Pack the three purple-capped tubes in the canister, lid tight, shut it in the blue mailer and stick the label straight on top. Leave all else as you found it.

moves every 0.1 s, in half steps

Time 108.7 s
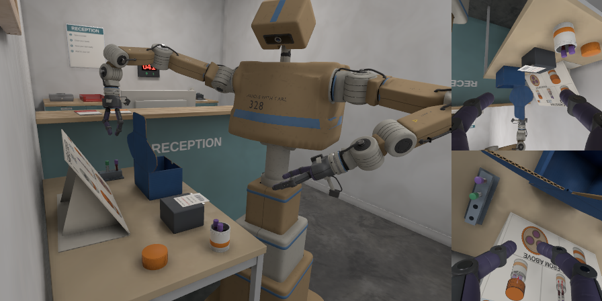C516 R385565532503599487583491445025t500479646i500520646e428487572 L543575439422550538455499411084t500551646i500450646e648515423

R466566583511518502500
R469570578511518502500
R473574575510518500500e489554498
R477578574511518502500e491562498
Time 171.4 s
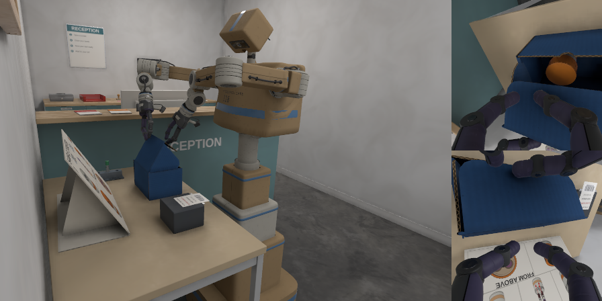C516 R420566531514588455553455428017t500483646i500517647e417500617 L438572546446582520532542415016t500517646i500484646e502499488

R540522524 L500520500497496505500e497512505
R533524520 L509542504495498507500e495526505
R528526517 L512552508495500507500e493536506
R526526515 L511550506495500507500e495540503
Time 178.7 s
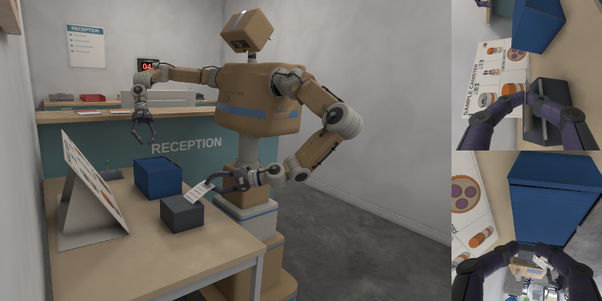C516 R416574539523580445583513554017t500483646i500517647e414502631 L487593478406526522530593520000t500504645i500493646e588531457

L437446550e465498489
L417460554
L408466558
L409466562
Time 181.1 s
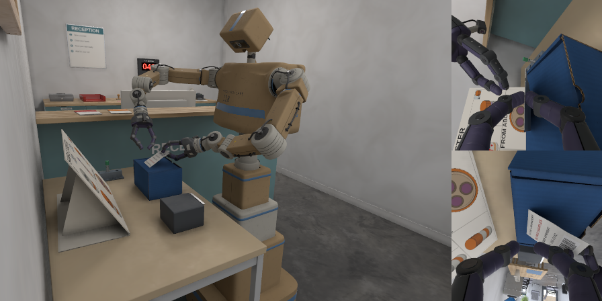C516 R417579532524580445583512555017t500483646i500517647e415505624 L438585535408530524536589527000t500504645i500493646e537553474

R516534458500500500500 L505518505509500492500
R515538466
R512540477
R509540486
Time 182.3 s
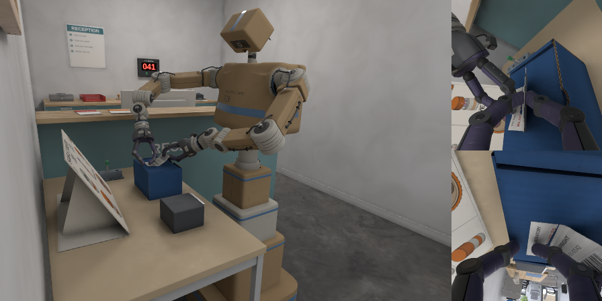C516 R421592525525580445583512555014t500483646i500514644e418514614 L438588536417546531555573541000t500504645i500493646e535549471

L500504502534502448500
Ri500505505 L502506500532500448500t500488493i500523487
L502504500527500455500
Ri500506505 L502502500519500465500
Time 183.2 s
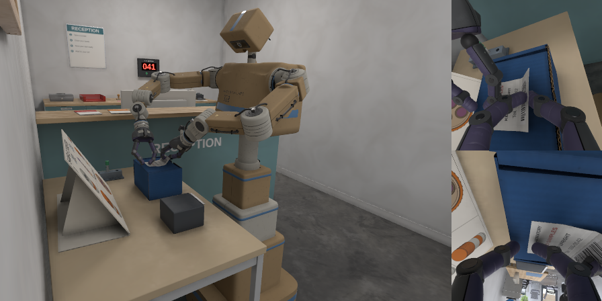C516 R420592525525579445583512555014t500483646i500514646e418514614 L438590536438565544576536554000t500505645i500493646e525538470

Lt500497499i500506498
Ri500509504 Lt500501500i500499500
Lt500503500i500497500
Ri500509504 Lt500505500i500495500
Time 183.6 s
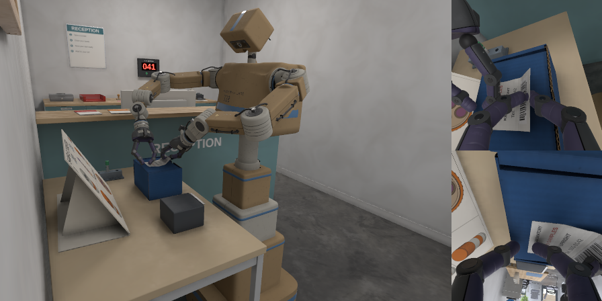C516 R420592525525579445583512555014t500483646i500514646e418514614 L439590536438565544576536554000t500507646i500491646e525538470

Ri500510504 Lt500512500i500491500
Lt500513500i500490500
Lt500512500i500495500
Lt500510501
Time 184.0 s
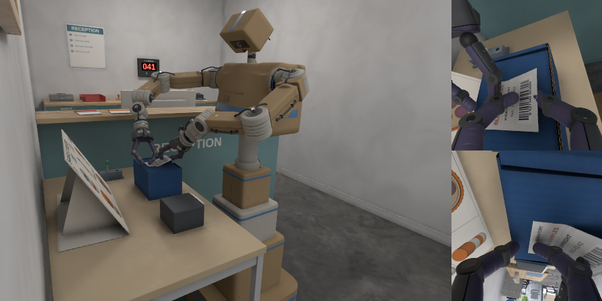C516 R420592525525579445583512555015t500483646i500515646e418514614 L438591536438565543576536554017t500516645i500482646e525538470

Ri500510505 Lt500509501i500501500
L507496505
L507496505502502500500t500507502
hold
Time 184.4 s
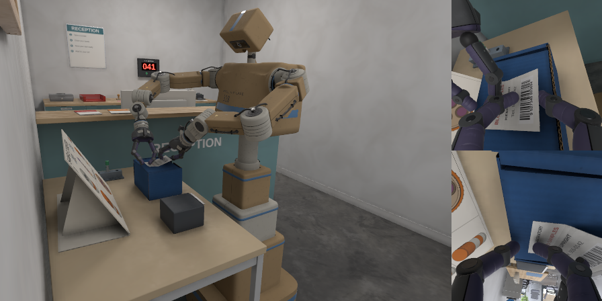C516 R420592525525579445583512555015t500483646i500515646e418514614 L438590535438565543576536554020t500519645i500482646e525538470

Lt500500501
Ri500512505 Lt500495500
Lt500494500
hold
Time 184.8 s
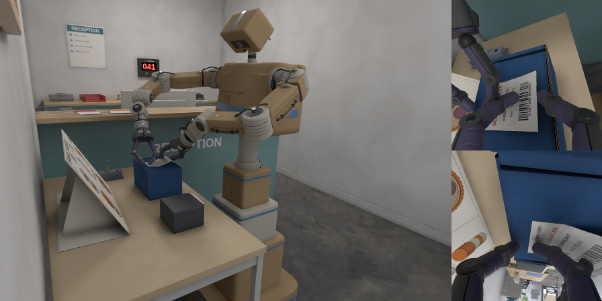C516 R420592525525579445583512555015t500483646i500515646e418514614 L439590536438565544576536554020t500519646i500483646e525538470

Ri500513504
hold
L505498503e498494498
L509496506
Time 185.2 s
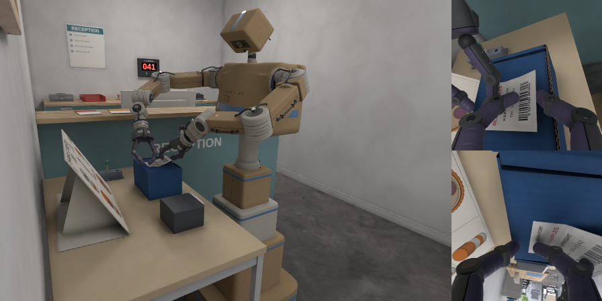C516 R420592525525579445583512555016t500483646i500516646e418514614 L439590536438565544576536554018t500518647i500483646e525538470

L514494509
Ri500513505 L518492508
L528482506
L538472498
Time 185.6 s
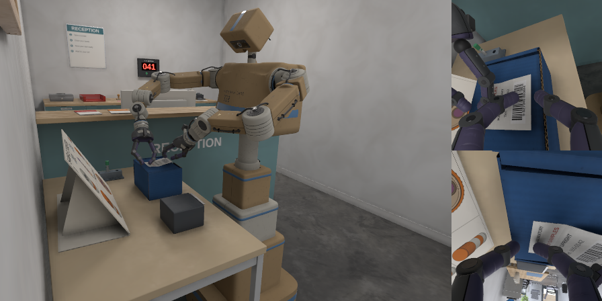C516 R420592525525579445583512555016t500483646i500516646e418514614 L443589538438565544576536554018t500518647i500483646e527537469

L550462477
L560456455
L563452442
L561454440e566458455
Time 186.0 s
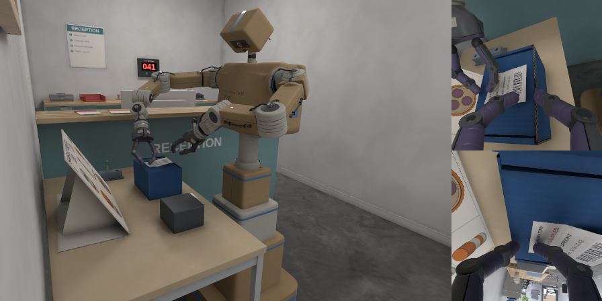C516 R420592525525579445583512555016t500483646i500516646e418514614 L454580530438565544576536554018t500518647i500483646e537533460

L547464453e554462466
Ri500514505 L534474468
L519486484
L507494494
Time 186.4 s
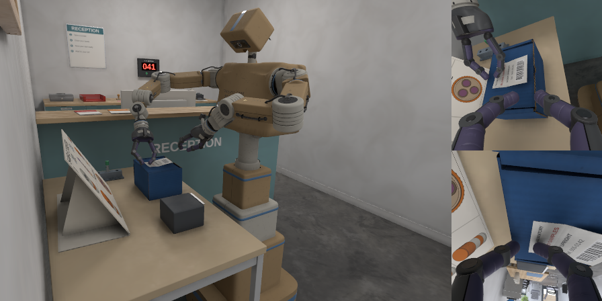C516 R420592525525580445583512555016t500483646i500516646e418514614 L461575522438565544576536554018t500518647i500483646e546527455

hold
hold
hold
R508510507 Lt500506500i500494501
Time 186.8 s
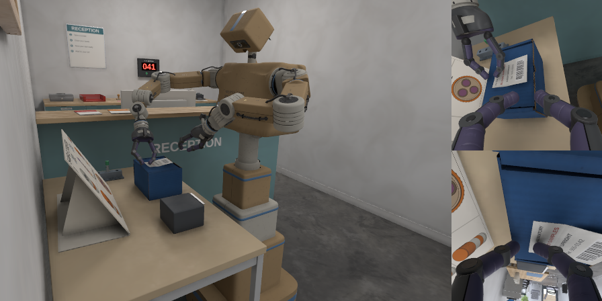C516 R420592525525580445583512555016t500483646i500516646e418514614 L461575522438565544576536554019t500518647i500483646e546527455

R513506512i500514506 Lt500516500i500484501
R524504517 Li500485500
R536506525i500516505
R541506530i500517504
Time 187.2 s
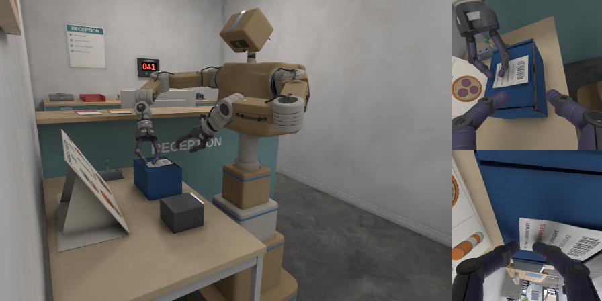C516 R424591527524580445583513554015t500483646i500515648e417514617 L461575522438565544576536554049t500533647i500468646e546527455

R542508532
R541508530
R541510530i500515503
R541508530e497500513
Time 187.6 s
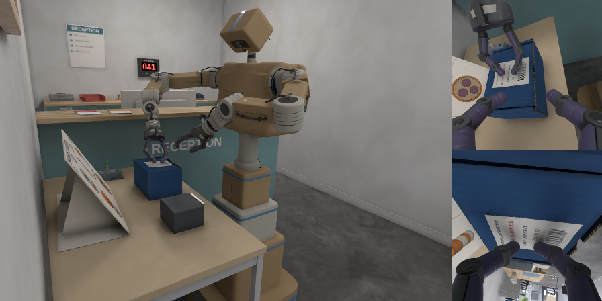C516 R431592532524580445583513554017t500483646i500517648e416515623 L461575522438565544576536554050t500534647i500467646e546527455

R537504529i500514502
R525482523
R508456521i500511501
R483430528i500499499
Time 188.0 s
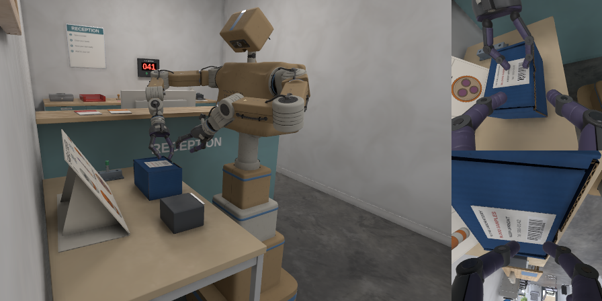C516 R435586537524580445583512554029t500483646i500529650e415512627 L461575522438565545576536554050t500534647i500467646e546527455

R464418544i500490497
R454418555i500488497
R454424555i500491498
R464440544
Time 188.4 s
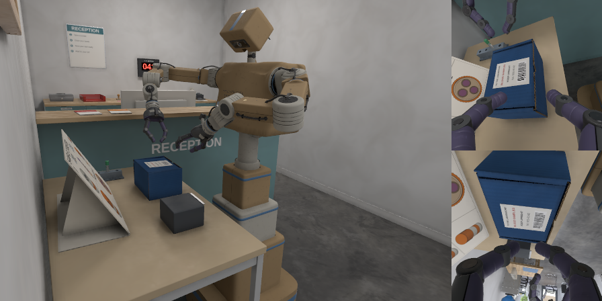C516 R426571547524580445583513554018t500483646i500518647e414502638 L461575522438565544576536554050t500534647i500467646e546527455

R474452532
R487474517
R497488507
hold
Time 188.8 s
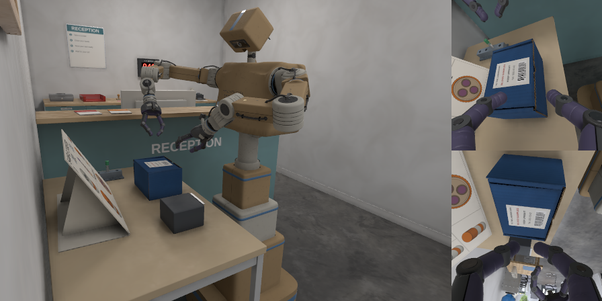C516 R423567550524580445583512555016t500483646i500516647e414499643 L461575522438565544576536554050t500534647i500467646e546527455

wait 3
R502498500
L504498499
hold
hold
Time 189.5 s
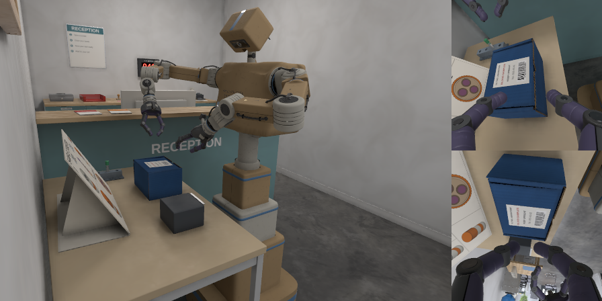C516 R423567550524580445583512555016t500483646i500516647e414499642 L461575522438565544576536554050t500534647i500467646e547527455

hold
hold
hold
hold
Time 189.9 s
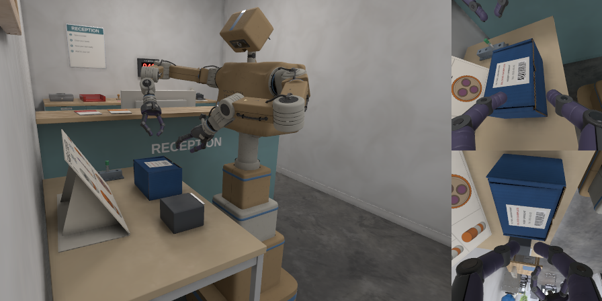C516 R423567550524580445583512555016t500483646i500516647e414499642 L461575522438565544576536554050t500534647i500467646e547527455

hold
hold
hold
hold
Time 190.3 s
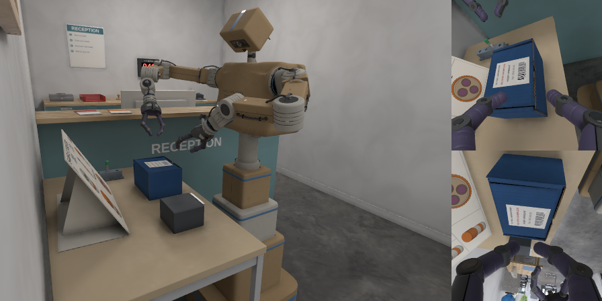C516 R423567550524580445583512555016t500483646i500516647e414499642 L461575522438565544576536554050t500534647i500467646e547527455

done
